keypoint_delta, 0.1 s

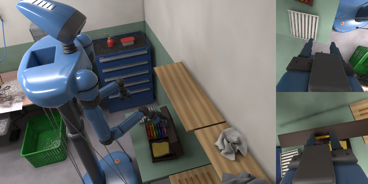R 100 1218 1031, 72 69 9, 13 0 -99, 50. L -207 1252 1291, 16 98 -10, -96 13 -23, 60. Base. Camera 1463, -6 66 75, 100 9 0

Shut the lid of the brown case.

R479506498501501497500501506 L500500500500500500500500500 B500500500
